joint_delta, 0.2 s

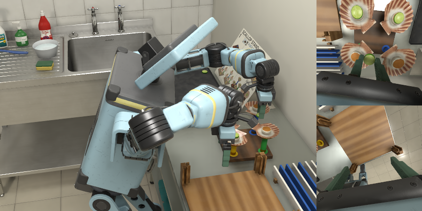R joints 12 134 31 124 136 -80 46, 334 -274 1190, 0 0 -100, 0 -100 0, 110. L joints 117 21 -82 81 95 -101 61, 534 91 1092, 0 0 -100, 2 100 0, 30. Torso joints 457. Base. Camera 154 -1362 2092, -3 83 -55, 100 2 -1

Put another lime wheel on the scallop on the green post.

R496501499501499504501500 L491437488418483518477499 T502 B500500500
